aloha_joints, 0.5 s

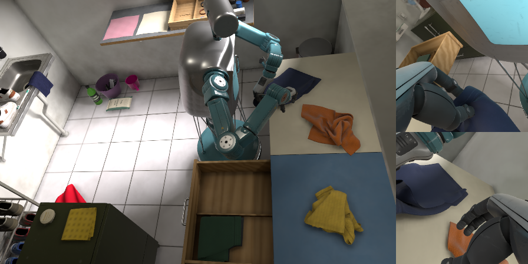R joints 63 78 -38 132 97 -68 -7, 408 -246 961, 1 0 -100, 54 84 0, 51, tips 15 14 125, 21 79 125, 4 80 125. L joints 64 2 -68 109 79 -88 -34, 282 -100 854, 0 0 -100, 64 77 0, 0, tips 18 -44 123, 21 -58 126, 2 -49 123. Torso joints 217. Base. Camera 355 -1178 2121, -25 55 -79, 97 10 -24
[1.114, 0.036, -1.183, 1.896, 1.373, -1.528, -0.598, 0.00, 0.018, -0.044, 0.123, 0.021, -0.058, 0.126, 0.002, -0.049, 0.123, 1.099, 1.363, -0.661, 2.301, 1.701, -1.189, -0.118, 0.53, 0.015, 0.014, 0.125, 0.021, 0.079, 0.125, 0.004, 0.080, 0.125, 0.217, 0.000, 0.000, 0.000]

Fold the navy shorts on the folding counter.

[1.107, 0.016, -1.197, 1.874, 1.348, -1.511, -0.594, 0.00, 0.021, -0.078, 0.102, 0.019, -0.028, 0.111, 0.005, -0.041, 0.118, 1.099, 1.363, -0.661, 2.301, 1.701, -1.189, -0.118, 0.53, 0.015, 0.014, 0.125, 0.021, 0.079, 0.125, 0.004, 0.080, 0.125, 0.217, 0.000, 0.000, 0.000]
